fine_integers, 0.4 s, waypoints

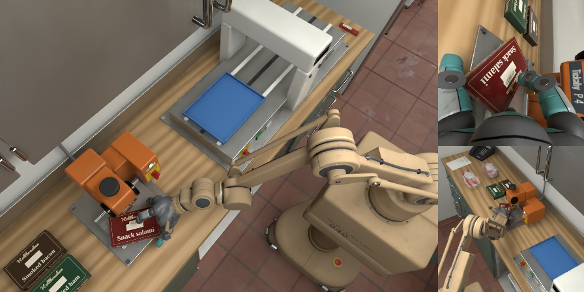R 587 -568 92, 72 -48 -51, -27 -86 44, 108, tips 0 -86 117, 21 12 119, -72 42 118. Camera 653 -258 1125, -36 -26 -89, -64 77 3
58723,-56799,9199,23485,-690,11343,10810,0,-8560,11662,2086,1204,11949,-7246,4183,11799

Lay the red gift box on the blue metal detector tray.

62213,-59731,8513,23277,-1162,11265,10864,0,-8529,11624,2078,1242,11948,-7691,4451,11440
